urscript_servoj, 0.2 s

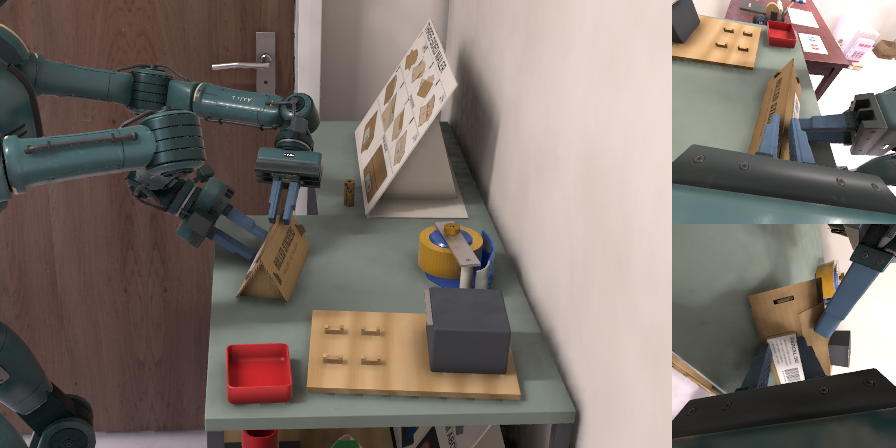R joints 96 -2 -122 101 -138 96 44, 494 -6 36, 81 -28 -51, 48 -18 86, 36. L joints 72 19 -70 56 -57 80 -80, 540 -1 82, -28 -77 -57, -94 34 0, 14. Torso joints 388. Base. Camera 309 -1665 904, 17 88 -45, 98 -18 3
servoj([1.6719, -0.0412, -2.1256, 1.7678, -2.4066, 1.6720, 0.7688]) # right
rq_move(173) # right
servoj([1.2637, 0.3258, -1.2231, 0.9703, -1.0027, 1.3886, -1.4048]) # left
rq_move(222) # left
set_torso([0.388])
set_base([0.000, 0.000, 0.0000])

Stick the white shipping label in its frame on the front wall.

servoj([1.6915, 0.0217, -2.1363, 1.8711, -2.4160, 1.6906, 0.8013]) # right
rq_move(219) # right
servoj([1.2615, 0.3219, -1.2291, 0.9640, -1.0085, 1.3907, -1.4051]) # left
rq_move(229) # left
